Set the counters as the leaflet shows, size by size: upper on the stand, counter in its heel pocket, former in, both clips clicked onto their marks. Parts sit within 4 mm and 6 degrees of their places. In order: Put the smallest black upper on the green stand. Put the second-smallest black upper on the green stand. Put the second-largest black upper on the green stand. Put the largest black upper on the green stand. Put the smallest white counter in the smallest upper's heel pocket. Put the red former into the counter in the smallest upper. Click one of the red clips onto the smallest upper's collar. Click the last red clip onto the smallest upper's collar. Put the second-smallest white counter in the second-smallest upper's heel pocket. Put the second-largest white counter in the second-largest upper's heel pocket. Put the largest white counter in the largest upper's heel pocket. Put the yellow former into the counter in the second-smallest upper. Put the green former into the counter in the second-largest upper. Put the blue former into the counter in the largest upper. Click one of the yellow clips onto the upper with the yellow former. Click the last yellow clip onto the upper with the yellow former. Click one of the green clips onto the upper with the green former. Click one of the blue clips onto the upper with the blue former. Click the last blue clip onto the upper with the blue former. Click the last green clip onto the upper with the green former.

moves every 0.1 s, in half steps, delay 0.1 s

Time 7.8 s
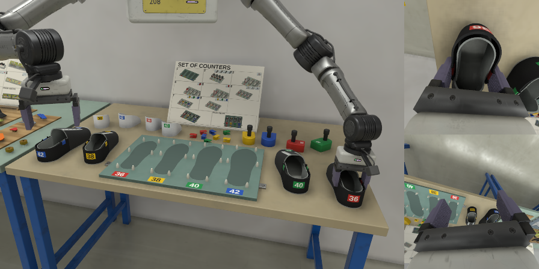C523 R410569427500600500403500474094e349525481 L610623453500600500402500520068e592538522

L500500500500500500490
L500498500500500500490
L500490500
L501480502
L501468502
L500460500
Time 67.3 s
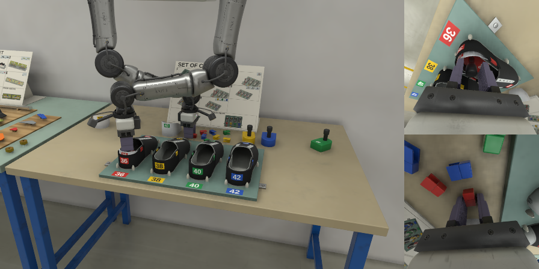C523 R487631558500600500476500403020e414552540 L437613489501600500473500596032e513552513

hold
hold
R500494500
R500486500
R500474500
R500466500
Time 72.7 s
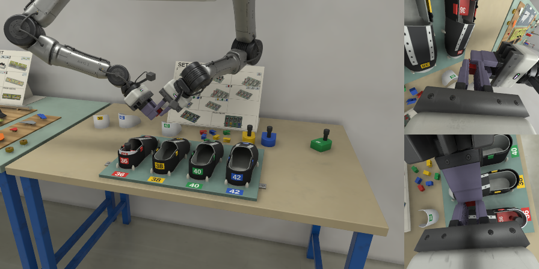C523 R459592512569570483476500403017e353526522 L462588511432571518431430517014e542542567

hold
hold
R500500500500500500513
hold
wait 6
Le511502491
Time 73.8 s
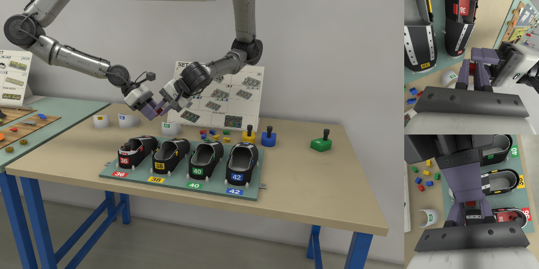C523 R459592512569570483476500403030e353526522 L462588511432571518431430517014e542542567

Le533504474
Le547506460
Le552504453
Le549504450
R491492502 L509492498e550500451
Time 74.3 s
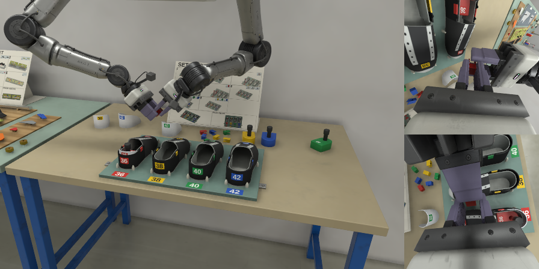C523 R459592512569570483476500403030e353526522 L462588511432571518431430517014e553544558

R478478505 L520480493e545494466
R470468508 L514488488499500496500e520498480
R465466509 L493514485498500491500e485510486
R457470524502500509500 L465538480494500481500
R448474547504500517500 L442550476491500468500
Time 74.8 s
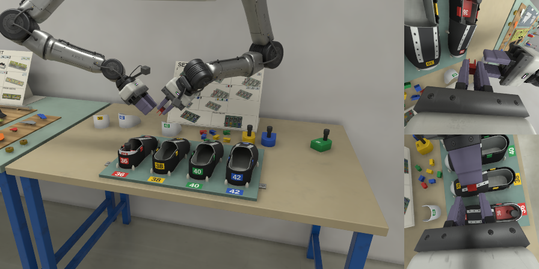C523 R454587513569570483476501403030e347521524 L464587509434573517429432517014e557544552

R446488573509500532500 L429552476486500454500
R448506587512500548500 L425544477484498442500
R455518594514500559500 L424530476483498438500
R459524596516500565500e540544500 L420516474483498438500
R460524595517500562500e549552502 L424516479485500449500
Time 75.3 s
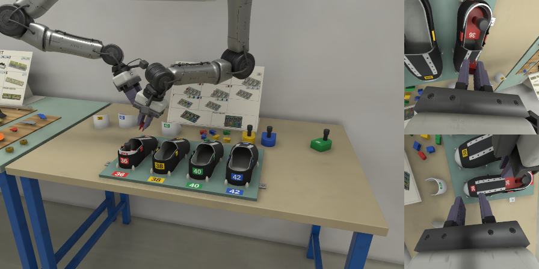C523 R440585532542590489475500403030e343519529 L446599503470595508407469522014e528552545

R463526595514500554500e545552525 L435524482490500464500
R471524589510500539500e529544555 L460538490495500478500e439496463
R479520571508500525500e516530558 L480544496497500490500e477500461
R488512544505500512500 L496536498e501504470
R496506517501500504500 L502518499
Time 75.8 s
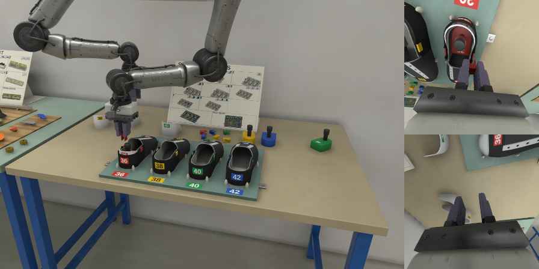C523 R431591554502600500475500403030e351530537 L432607499500600500403500523014e505551534

hold
R500500500
hold
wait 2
L500504500502500499500
L500508500
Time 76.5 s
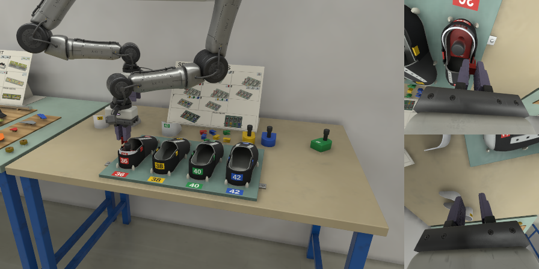C523 R430591557500600500475500403030e352531539 L432609499500600500403500523014e506551532

L499514498
L500520500
L500524500
L500524500
L500524500
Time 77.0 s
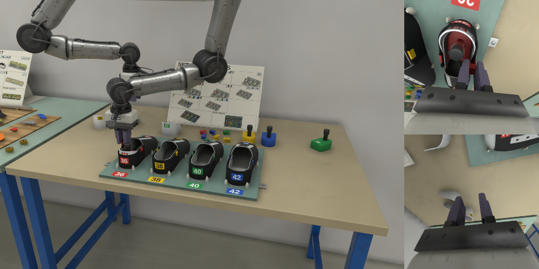C523 R430591556500600500475500403030e352531539 L432614499501600500403501523014e505551531

L500524500
L503526500502500499500
hold
hold
hold
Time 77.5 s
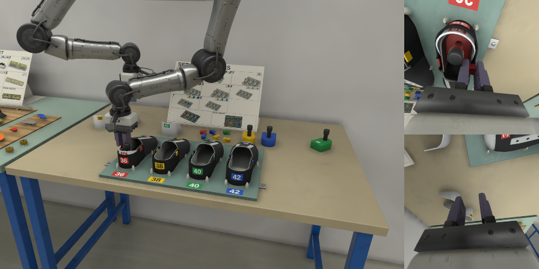C523 R430592556500600500475500403030e352531539 L432615499501600501403501524014e504551531

L504514499
L503506500
L503500500
L503494500500500500500
hold
L500494500
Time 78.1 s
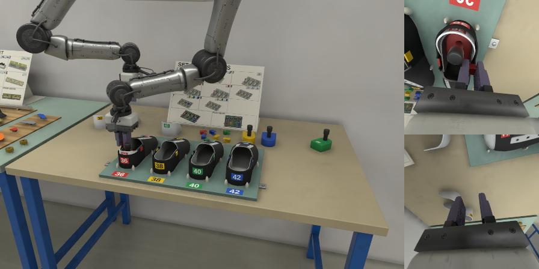C523 R430591556500600500475500403030e352531539 L432614499501600501403500523014e505551531

hold
L500498503
hold
hold
hold
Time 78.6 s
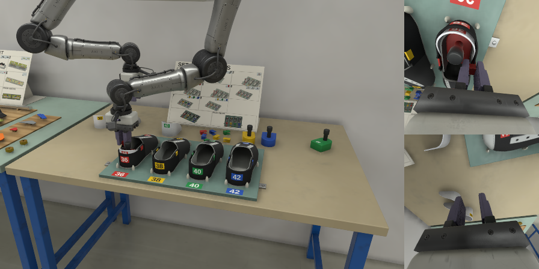C523 R430591556500600500475500403030e352531539 L432614499501600501403500523014e505551532

hold
L502504499
L502510499
L500508500
L500504500
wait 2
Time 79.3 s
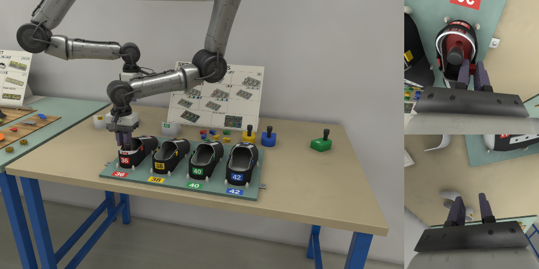C523 R430591556500600500475500403030e352531539 L432615499501600501403501523014e505551531

L500504500500500500510
L500504500500500500509
hold
hold
hold
L500502500
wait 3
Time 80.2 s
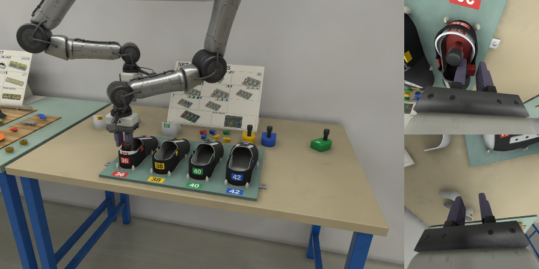C523 R430591556500600500475500403030e352531539 L432615499501600501403501523023e505551531

L500478500
L503456503500502500500
L516448515500506500500
L536454532500510500500
L557476554500514500500e569506531
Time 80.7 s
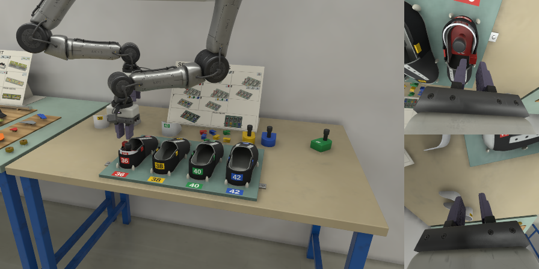C523 R430591556500600500475500403030e352531539 L436605502501600501404500527023e510552535

L573498569500520500500
L581514576500526500500
L580518574500532500500
L573518569502536499500
L568516563502536499500
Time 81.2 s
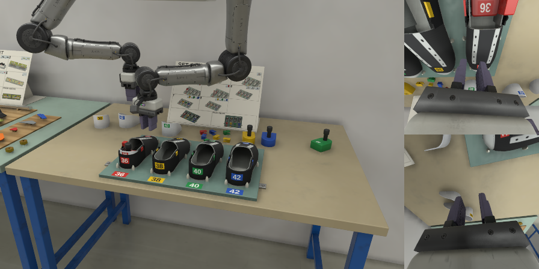C523 R430591557500600500475500403030e352531539 L455607521501600501413500550023e532552543

L564514559500536500500
L560512557500538500500
L557510554500538500500
L557510554500538500500e562486492
L560508557500538500500e562484492
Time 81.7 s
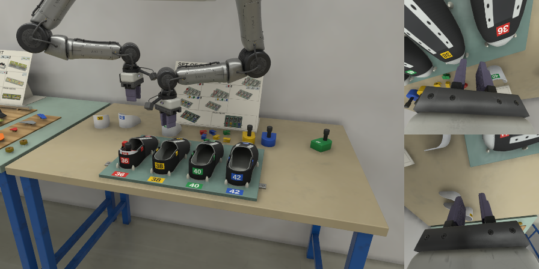C523 R430591556500600500475500403030e352531539 L470610536501600500435500576023e550548545

L562506557500536500500e561482495
L568504563500536500500
L574504571500536500500
L581502576503532500500
L580502574503526500500
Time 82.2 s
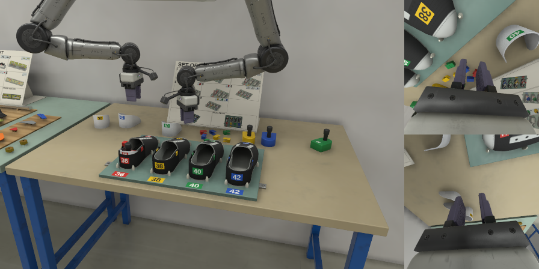C523 R430591557500600500475500403030e352531539 L489611553500600500463500593023e566542545

L576506569500520500500
L566514565500514500500
L544528542500508500500
L518536518500504500500e499502496
L503526503500502500500
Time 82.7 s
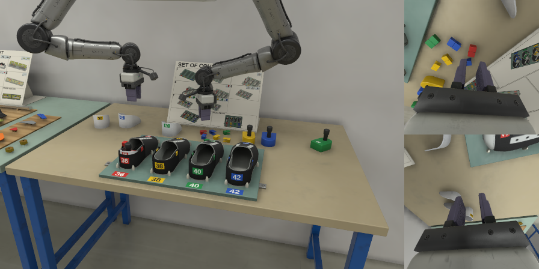C523 R430591557500600500475500403030e352531539 L503617567500600500474500597023e574537548

L500510500
hold
hold
hold
hold
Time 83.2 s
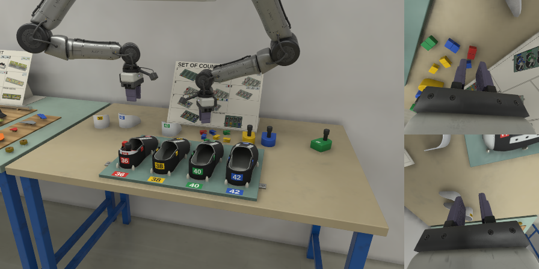C523 R430591556500600500475500403030e352531539 L502618567500600500475500597023e574537547

hold
L499520498500504500507
L499542498500506500500
L499552498498506501500
L499550498
L500540500
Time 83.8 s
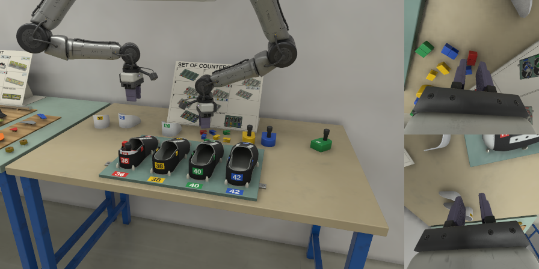C523 R430591556500600500475500403030e352531539 L502625567500600500478500598023e571539547

L500528500
L500514500
hold
hold
L500500500500500500470
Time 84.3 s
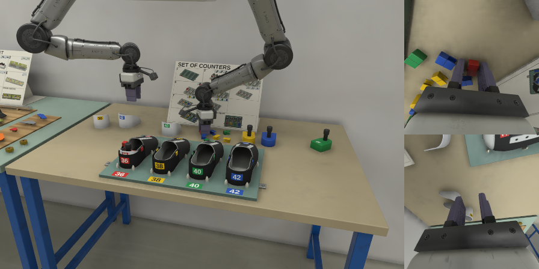C523 R430591556500600500475500403030e352531539 L502631567500600500478500598030e568541546

hold
hold
hold
hold
hold
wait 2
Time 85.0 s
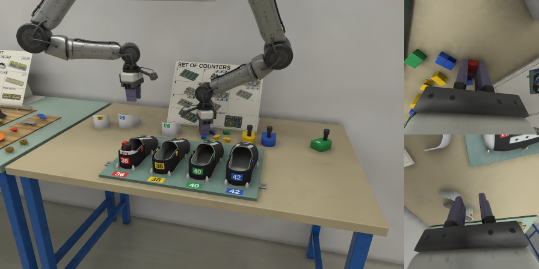C523 R430591556500600500475500403030e352531539 L502631567500600500478500598017e568541546

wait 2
L498482501
L491466502
L481474506
L472496508
L477518507
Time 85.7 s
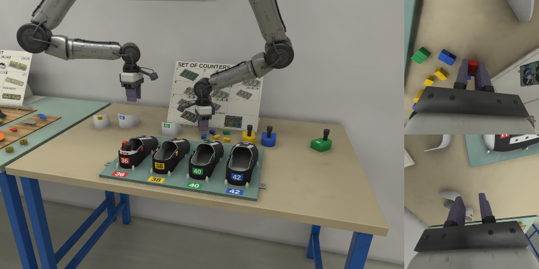C523 R431592556500600500475500403030e352531539 L500627567500600500478500598017e569540547

L489530502499500498513
L497524500
hold
hold
hold
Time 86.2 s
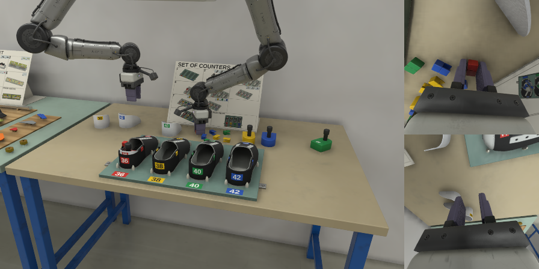C523 R430591556500600500475500403030e352531539 L497631568500600499478501598030e564542549

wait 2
L506500500
L510500502
L513500502
L511500504e508498491
L508500501e505498490
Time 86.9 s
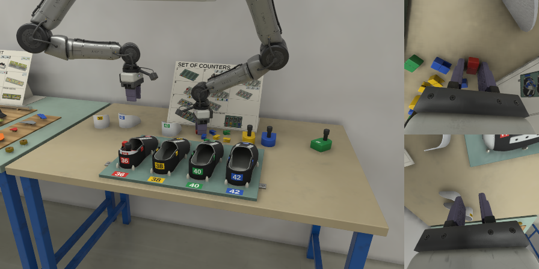C523 R430591556500600500475500403030e352531539 L499631568500600499478501598030e565542548

L506500500
L503500500
hold
L502500499500500500470
hold
